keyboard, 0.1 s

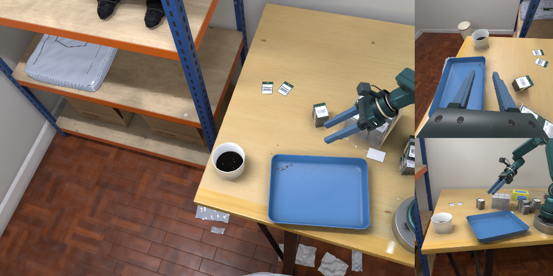R 165 1072 551, -76 64 -6, 12 23 96, 42. Camera 1220, -13 88 46, 99 14 0

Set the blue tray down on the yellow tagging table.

esc
